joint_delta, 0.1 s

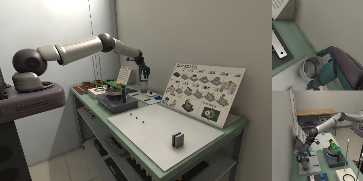R joints 3 78 40 32 -41 40 1, 835 131 129, 0 0 -100, 96 29 0, 95, tips 15 -9 124, 23 98 127, 6 103 125, -10 40 66, -21 39 59. Torso joints 687. Base. Camera -37 -737 382, 64 71 -28, 73 -68 -5

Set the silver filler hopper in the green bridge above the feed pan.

R500503498502499495501498t500504501i501503499m500498500r500500500l500500500 B500500500
